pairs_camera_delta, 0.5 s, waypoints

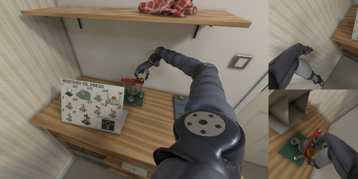R 57 -81 814, 0 76 65, -99 -9 11, 37, tips 15 21 124, 24 72 125, 7 73 125, -10 41 66, -21 39 59. L -543 132 214, 0 75 66, 73 45 -51, 96, tips 15 12 123, 21 -106 124, 4 -106 125, -13 -107 122, -28 -104 102. Base. Head -47 41. Camera 668, 0 -75 -66

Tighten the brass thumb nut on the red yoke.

R: position x=-1 y=+0 z=-1 rotation rx=+0.0 ry=-9.9 rz=-8.4 grip=+1 thumb thumb_x=-1 thumb_y=-1 thumb_z=+0 index index_x=+0 index_y=+0 index_z=+0 middle middle_x=+0 middle_y=+0 middle_z=+0 ring ring_x=+0 ring_y=+0 ring_z=+0 little little_x=+0 little_y=+0 little_z=-2 | L: position x=-1 y=+1 z=+0 | base forward=+0 left=+0 turn_left=+0.0 | head pan=+0.1 tilt=+0.0
